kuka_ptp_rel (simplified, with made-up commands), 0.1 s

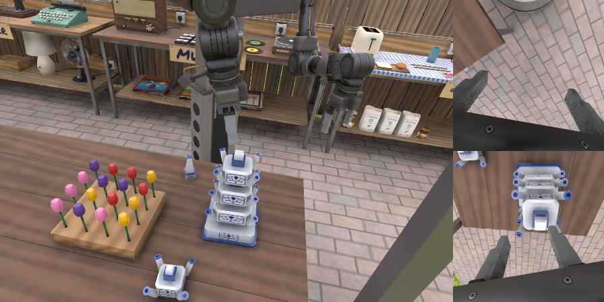R joints 94 58 -114 121 -60 -14 89, 449 -342 342, 17 11 -98, -86 50 -10, 54. L joints 10 -3 -20 104 0 -114 20, 440 125 222, 0 0 -100, 0 100 0, 110. Torso joints 933. Camera 882 -688 691, -64 50 -59, 57 82 7

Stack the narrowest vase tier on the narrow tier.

R: PTP_REL {A1 -1.00, A2 -0.20, A3 -0.71, A4 -1.70, A5 0.29, A6 -1.64, A7 -5.14}
L: PTP_REL {A1 0.03, A2 -0.01, A3 0.03, A4 -0.08, A5 0.00, A6 0.02, A7 -0.03}
